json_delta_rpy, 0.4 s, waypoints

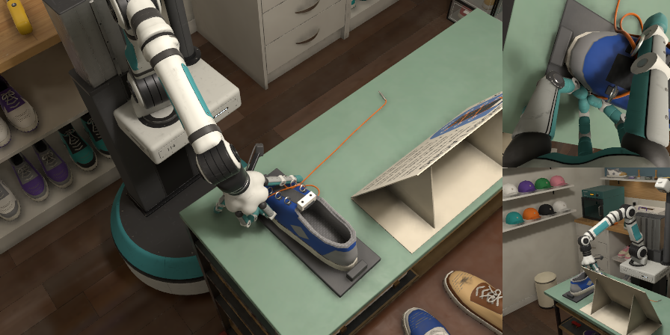R 551 -44 32, 6 29 -96, 87 -49 -9, 2, tips 0 -11 131, 106 -35 135, 4 8 133, -7 4 132, -102 -33 138. Base. Camera 1087 -420 1114, -48 33 -81, 66 75 -8

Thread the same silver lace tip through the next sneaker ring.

{"arm": {"position": {"x": -0.4, "y": -0.8, "z": 1.4}, "rotation": {"roll": -0.3, "pitch": 0.0, "yaw": 0.3}, "grip": 0.00, "thumb": {"thumb_x": 0.0, "thumb_y": 0.7, "thumb_z": -0.4}, "index": {"index_x": -4.0, "index_y": 1.0, "index_z": 3.0}, "middle": {"middle_x": -1.1, "middle_y": -4.5, "middle_z": -3.2}, "ring": {"ring_x": 5.1, "ring_y": -0.8, "ring_z": -2.8}, "little": {"little_x": 0.3, "little_y": 0.4, "little_z": 0.0}}, "base": {"forward": 0.0, "left": 0.1, "turn_left": 0.0}}
